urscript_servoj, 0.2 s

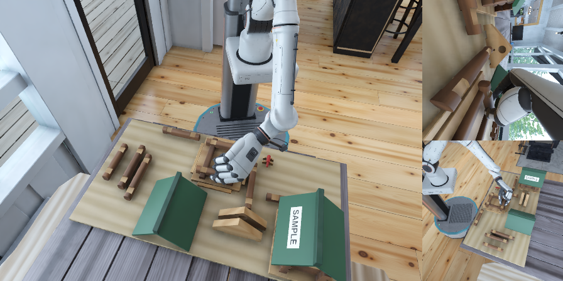R joints 4 40 105 -109 58 62, 650 -251 50, -25 -72 -65, 93 -36 3, 6, tips 21 47 177, 22 85 178, 10 64 88, -15 60 80, -31 59 73. Torso joints 473. Base. Camera 1177 -322 872, -63 7 -77, 10 99 0
servoj([0.0620, 0.7003, 1.8319, -1.9052, 1.0147, 1.0795])
rq_move(244)
set_thumb([0.021, 0.047, 0.177])
set_index([0.022, 0.085, 0.178])
set_middle([0.010, 0.064, 0.088])
set_ring([-0.015, 0.060, 0.080])
set_little([-0.031, 0.059, 0.073])
set_torso([0.473])
set_base([0.000, 0.000, 0.0000])

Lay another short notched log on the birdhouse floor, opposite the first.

servoj([0.0628, 0.6980, 1.8330, -1.9015, 1.0100, 1.0792])
rq_move(243)
set_thumb([0.021, 0.046, 0.177])
set_index([0.022, 0.086, 0.178])
set_ring([-0.014, 0.061, 0.079])
set_little([-0.030, 0.059, 0.073])
set_base([0.000, 0.000, -0.0001])
